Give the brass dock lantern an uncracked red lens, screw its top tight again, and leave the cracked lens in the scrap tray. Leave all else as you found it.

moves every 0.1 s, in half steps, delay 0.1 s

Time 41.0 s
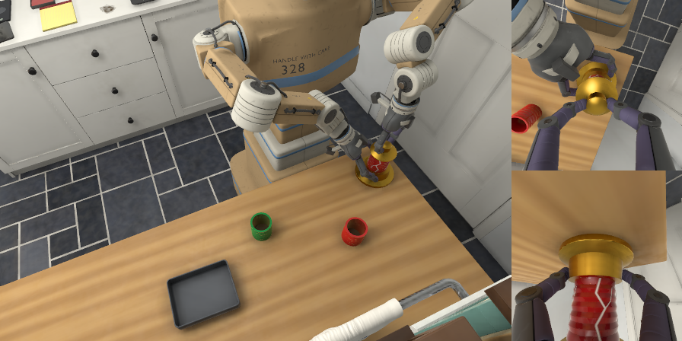C556 R582710390568571481527500596073t500453646i500542647e494629377 L583684389500600500569500573024t500521645i500480645e607603438

L501492502500388500500e496504497
L501494502499394498500e495502498
L499496503499432498500
L499496503500474500500
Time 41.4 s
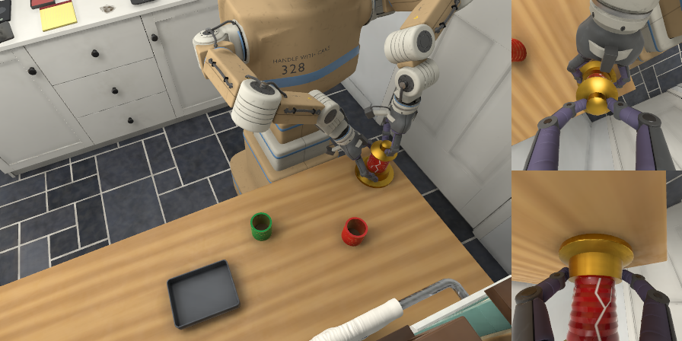C556 R582710390568571481527500596073t500453646i500542647e494629377 L583683389501600500498500600024t500521645i500480645e606602438

hold
L500498504498500501500
hold
hold
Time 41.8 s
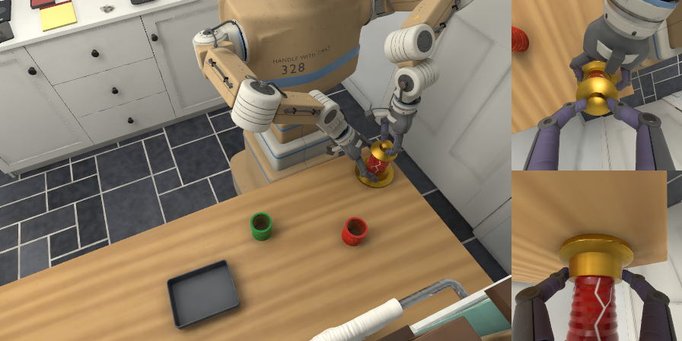C556 R582710390568571481527500596073t500453646i500542647e494629377 L583684389500600500493500600024t500521645i500480645e607602438

Rt500529495i500457488 L501484502
Rt500510500i500485499 L501472502
Rt500499500i500501500 L503466496
R499496503t500499500 L506468488497500499500
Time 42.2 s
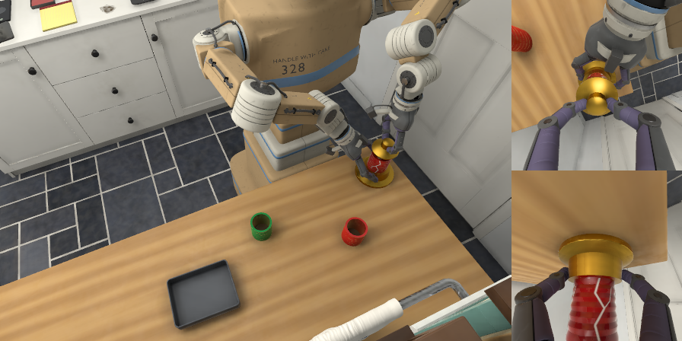C556 R582710390568571481527500596074t500452646i500542647e494629377 L583680388500600500493500600024t500521645i500480645e606601438

R499482503t500498500i500503500e502484504 L516478468491500500500
R498466501t500505501i500496500 L527488449487500500500
R500452500t500512500i500485499 L533494440484500499500
R499444498t500520499i500474496 L531496436482500500500
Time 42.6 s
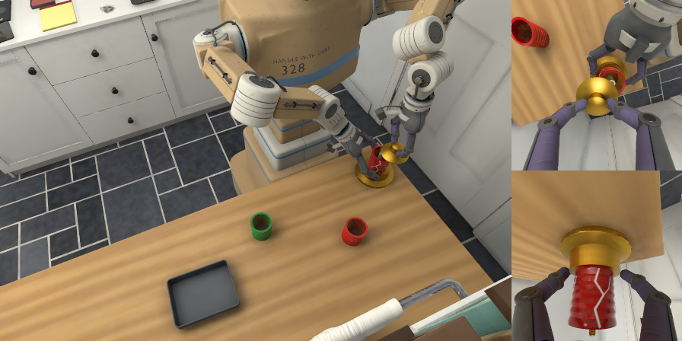C556 R582706390568571481527500596074t500453646i500543647e494626378 L587677380500600493493507600024t500521645i500480645e604601438

R498450501t500501500i500504500 L529498440482500500500
R499462503t500494500i500512501 L528498442484500499500e489518487
R501478502t500493500i500514501 L521498456488500499500
R499490503t500497500i500507500 L515496471491500500500
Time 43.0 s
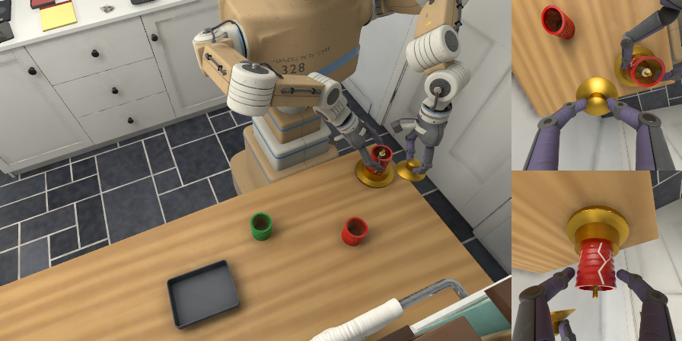C556 R582696389568571481527500596070t500456646i500543647e492618379 L594677365501598482493518598024t500521645i500480645e601605435

Ri500501500 L507498488
hold
hold
hold
hold
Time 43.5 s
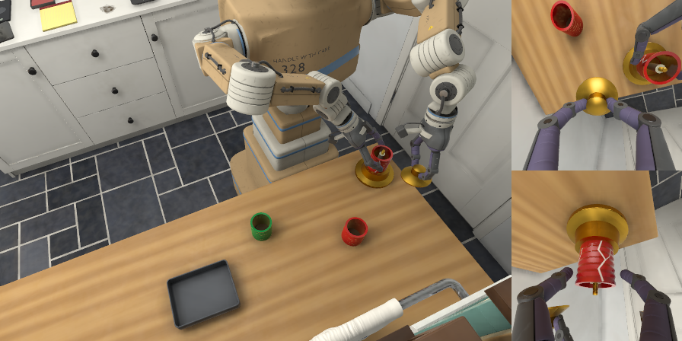C556 R581696390568571481527500596073t500455646i500544647e492618379 L595677363501598480493520598024t500521645i500480645e601606435

hold
R501498502500502500500t500512500i500489500
hold
R501496502t500503500i500498500
Rt500507498i500487497
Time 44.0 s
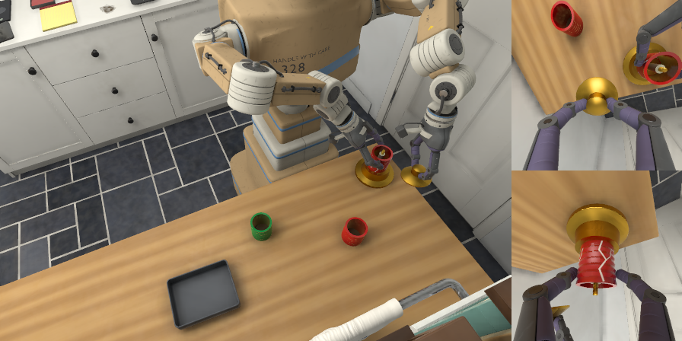C556 R582696389568571480528500596055t500464646i500536647e493618379 L595677363501598479493521598024t500521645i500480645e601606435

Rt500521494i500469490
R499494503t500535488i500452479
R498472501t500535487i500453478
R498444501t500534488i500454480
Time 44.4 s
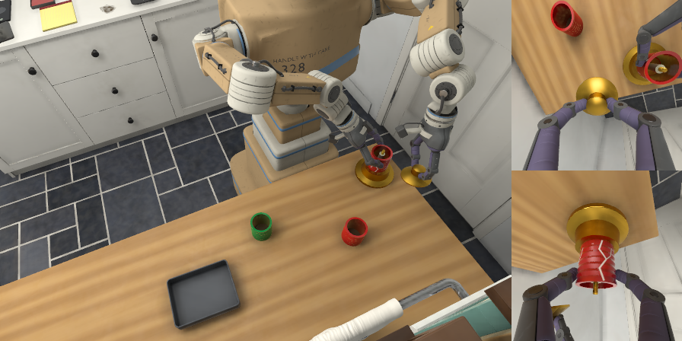C556 R582696389568571480528500596051t500466645i500533646e493618379 L595677363501598480493521598024t500521645i500480645e601606435

R499416503t500531489i500457482e482444518
R496400500t500529491i500459484e473434522
R470416483500508500500t500528491i500460485e455446513
R440446462500516500500t500527492i500461486e438466501
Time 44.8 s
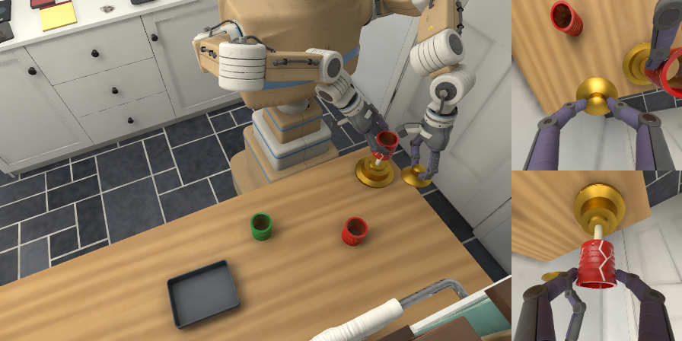C556 R581678389568571480529500596051t500467645i500533646e488607383 L595677363501598480493521598024t500521645i500480645e601606435

R421474447500520500500i500462486e429484492
R415494443500522500500t500526492e428498488
R413502444500524500500e430504489
R410504441498526501500i500463487e429506492
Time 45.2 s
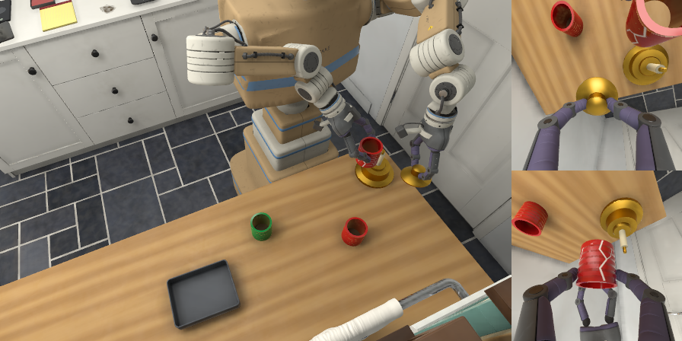C556 R564674377564571470543500590051t500467645i500533646e474601382 L595677363501598480493520598024t500521645i500480645e601606435

R412504442498526501500e433510495
R410506441500528500500e429514496
R411506441500526500500e428516499
R412506442499526503500
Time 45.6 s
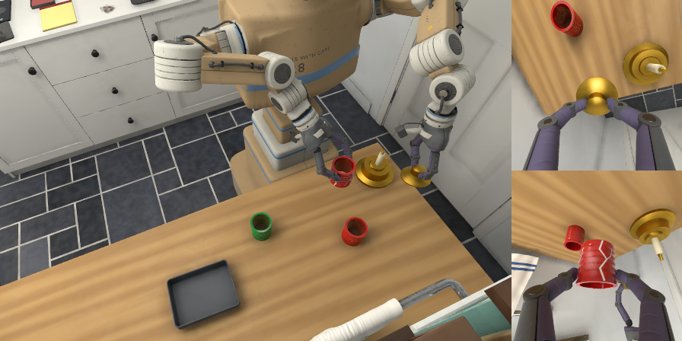C556 R545675363558570458559500580051t500467645i500533646e458603381 L595677363501598479493521598024t500521645i500480645e601606435

R412506442499526503500
R412506442500526500500
R414506441500524500500
R412506442500526500500e440526513
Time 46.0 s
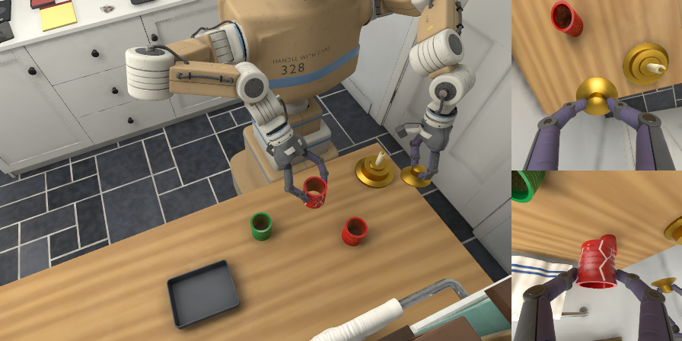C556 R526677350549570448573500568051t500467645i500533646e443608382 L595677363501598479493521598024t500521645i500480645e601606435

R415506443498526501500e443522516
R415504443498524501500e451526517
R411506441500526500500e451530517
R411506441500526500500e459528515
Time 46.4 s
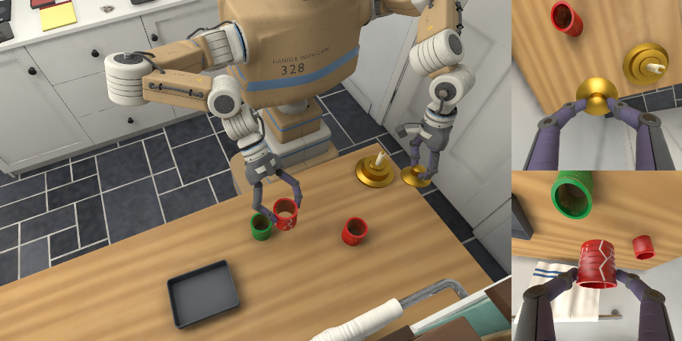C556 R507679336539570440584500554051t500467645i500533646e430613385 L595677363501598480493520598024t500521645i500480645e601606435

R414506441498526501500
R414506441499526503500e468536511
R414508441501526502500
R415512443500526500500
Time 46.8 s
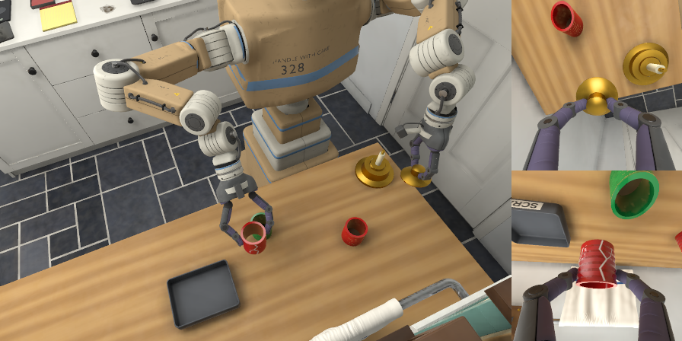C556 R488682323527571435593500538051t500467645i500533646e421620389 L595677363501598480493520598024t500521645i500480645e601606435

R416516445498524501500
R419522446498524501500
R418528444498524501500
R424530448498522501500
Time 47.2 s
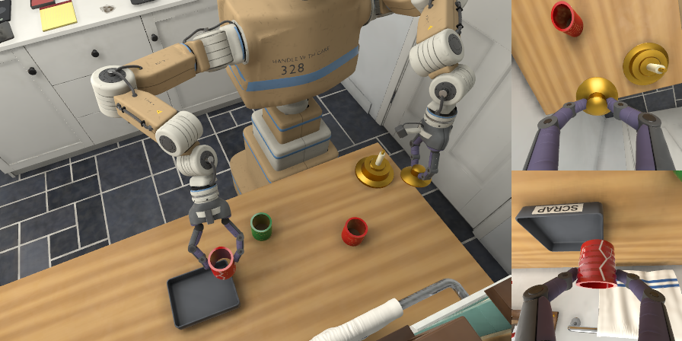C556 R467688308513571431598500518051t500467645i500533646e416627391 L595677363501598479493521598024t500521645i500480645e601606435

R438524459498518501500
R456516472498514501500
R478506486
hold
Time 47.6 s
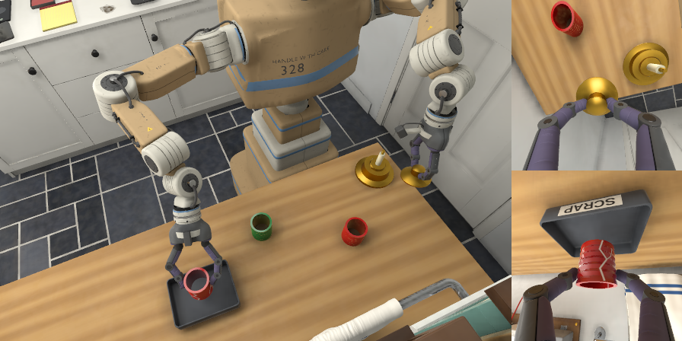C556 R457692301506571430600500509051t500467645i500533646e416630390 L595677363501598479493521598024t500521645i500480645e601606435

R502496504499502498500
hold
hold
hold
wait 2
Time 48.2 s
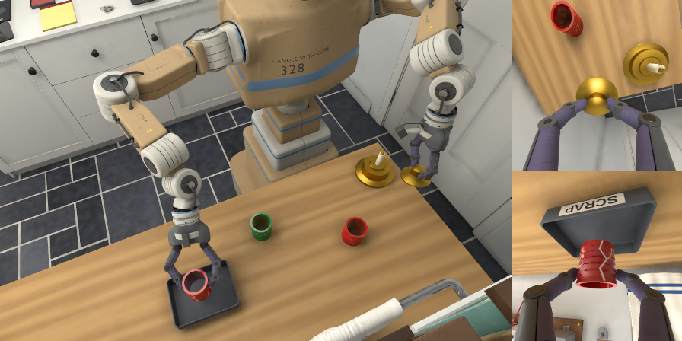C556 R457693301506570429600499508051t500467645i500533646e416630390 L595677363501598480493520598024t500521645i500480645e601606435

R504494503
hold
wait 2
R502516504501498502500
R503538505
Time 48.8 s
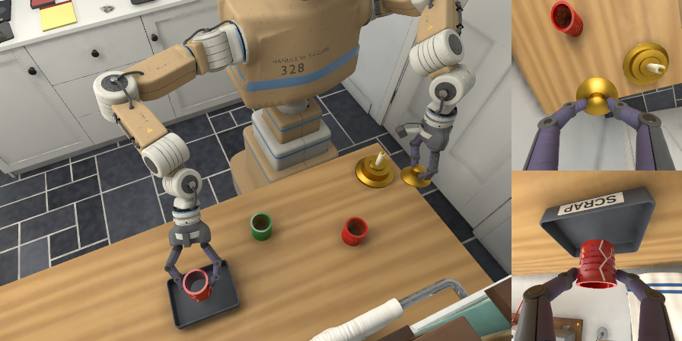C556 R457692301506570429600499508051t500467645i500533646e416630390 L595677363501598480493520598024t500521645i500480645e601606435

R503546505
R502544504
R500534504
R500520504t500520495i500471492
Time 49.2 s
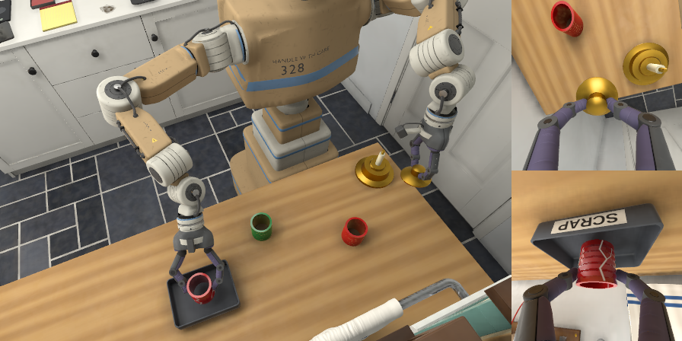C556 R457702301506571430600500509051t500467645i500533646e417633389 L595677363501598480493520598024t500521645i500480645e601606435

R502508504t500507499i500490499
Rt500499500i500501500 Lt500470486i500544472
Rt500497500i500503500
Rt500495500i500504500
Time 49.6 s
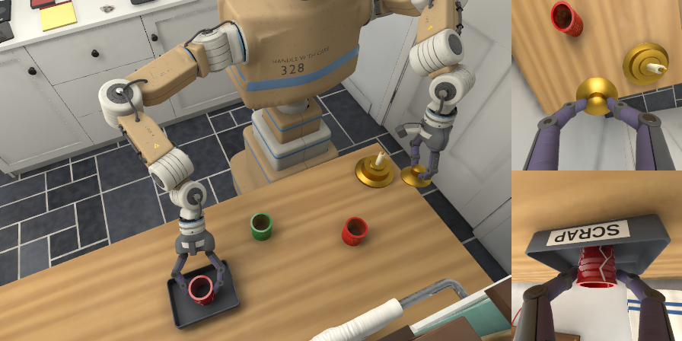C556 R457705301506571430600500509053t500465646i500535647e417634388 L595677363501598479493521598024t500521645i500480645e601606435

Rt500488500i500511500
hold
Rt500493500i500507500
hold
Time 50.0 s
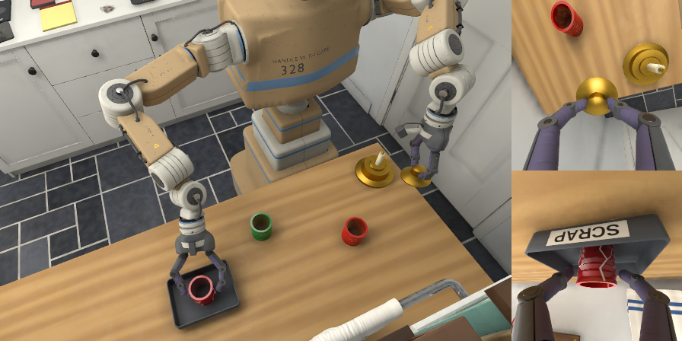C556 R458705301506571430600500509073t500455646i500544647e417634388 L595677363501598480493520598024t500521645i500480645e601606435

R500492504t500497500i500503500
R500470513
R504448527498498501500t500495500i500505500
R528444540500492500500
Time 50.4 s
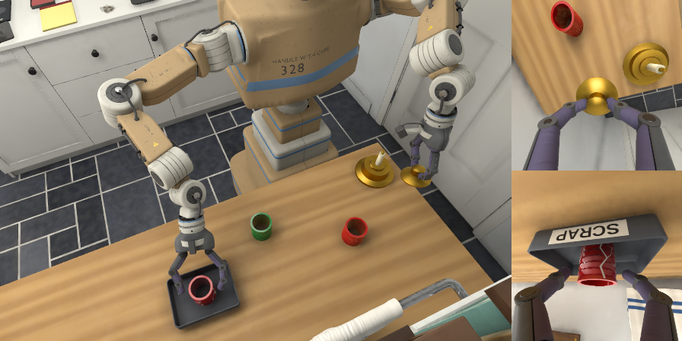C556 R457703302506571430600500509080t500451646i500548647e416634389 L595677363501598480493520598024t500521645i500480645e601606435

R557452548500486500500
R580472550501480502500e514480491
R595488550501476502500e525482479
R601496549500474500500e530488475
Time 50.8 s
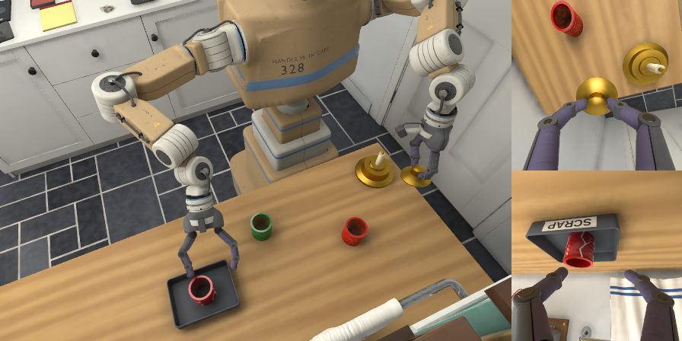C556 R470694312514571431598501521087t500448646i500551647e416630390 L595677363501598480493520598024t500521645i500480645e601606435

R599498550500474500500e534490473
R602496551500472500500e538484473
R601498549502474499500
R599498550502474499500
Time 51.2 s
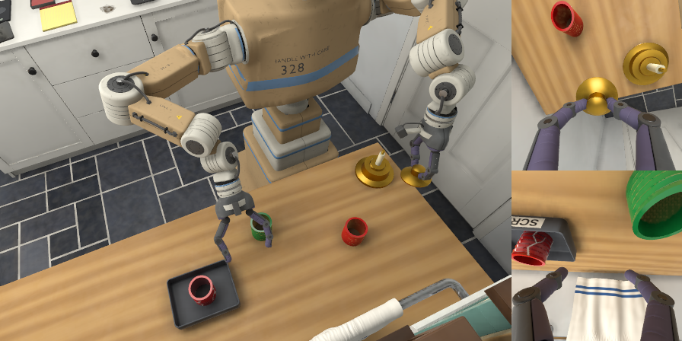C556 R489694321525570434593501536087t500448646i500551647e422627386 L595677363501598480493520598024t500521645i500480645e601606435

R601500549500474500500
R601502549500474500500
R599504550502474499500e561494471
R599506550500474500500e567494472
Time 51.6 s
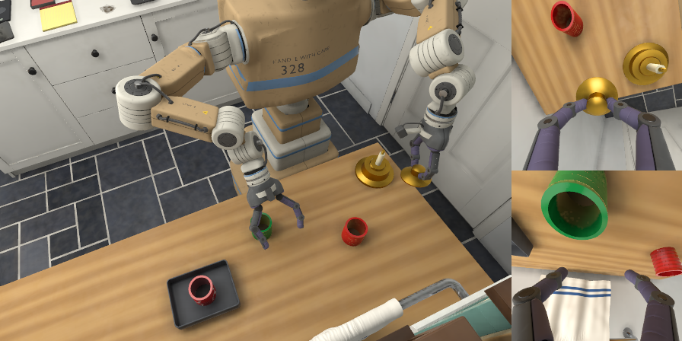C556 R511695332537571440585501553087t500448646i500551647e433625379 L595677363501598480493520598024t500521645i500480645e601606435

R601510549500474500500e570498475
R599510548500474500500e567506479
R593510546500474500500e563510483
R576506539499480498500e555504489
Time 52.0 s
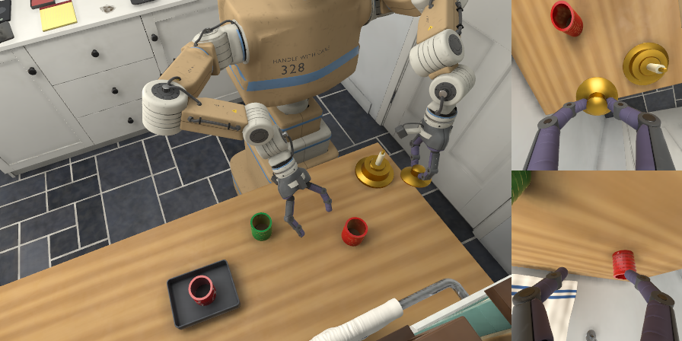C556 R535698343548571449572501570087t500448646i500551647e452625373 L595677363501598480493521598024t500521645i500480645e601606435

R556504529501486497500e540508492
R529500515500492500500e521504497
R510498506500496500500
hold
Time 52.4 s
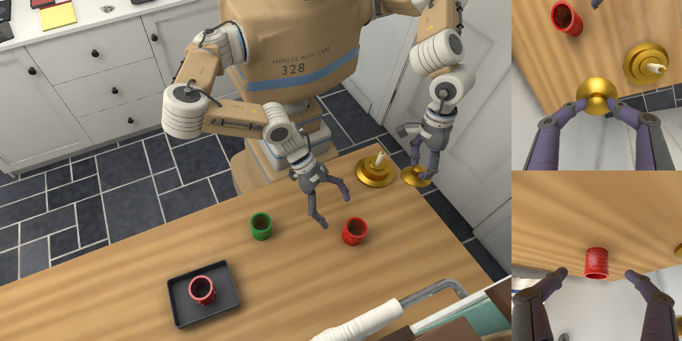C556 R544699348553571454565501576087t500448646i500551647e457625372 L595677363501598479493521598024t500521645i500480645e601606435

R499496503
hold
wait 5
R499496503
hold
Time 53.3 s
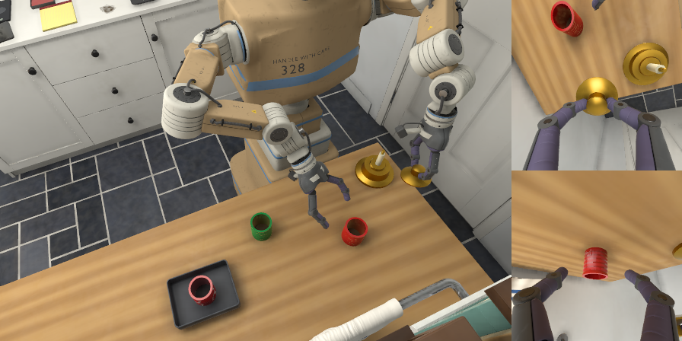C556 R544699348553571454565500576087t500448646i500551647e457625372 L595677363501598480493520598024t500521645i500480645e601606435

hold
hold
R514508489t500507500i500495500
R530520475t500517500i500481499
R539524466t500507500i500495500
